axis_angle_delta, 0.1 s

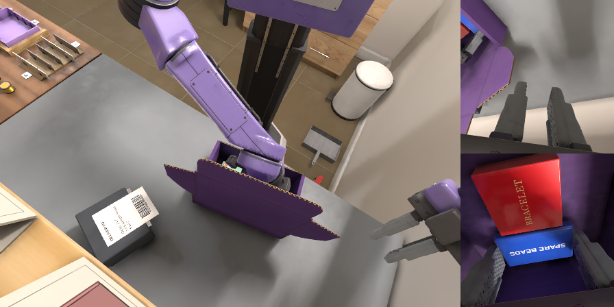R 531 78 28, 5 37 -93, -99 14 0, 79. L 630 221 241, 30 -35 -89, 79 61 3, 26. Base. Camera 748 -55 618, -47 -1 -88, -23 97 12

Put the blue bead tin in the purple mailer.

right position: 0.0 0.0 -0.5; rotation: 0.08 -0.88 -0.48 0.2; gripper: 6.9
left position: 0.0 0.0 0.0
base: 0.0 0.0 0.0
